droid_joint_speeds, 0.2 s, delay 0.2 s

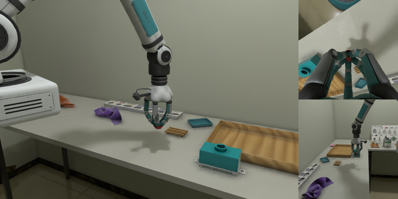R joints 6 37 112 1 31 -36, 544 -51 131, 0 1 -100, 88 48 1, 12, tips 0 -14 146, 15 -5 145, 9 12 147, -8 11 144, -12 -3 146. Torso joints 767. Camera -15 -632 453, 63 72 -28, 75 -66 -1

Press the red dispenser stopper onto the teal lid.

[0.37, 0.26, -0.52, 0.00, 0.26, -0.37, 1.00, 0.000, 0.000, 0.000, 0.000, 0.000, 0.000, 0.000, 0.000, 0.000, 0.000, 0.000, 0.000, 0.000, 0.000, 0.000, 0.000]
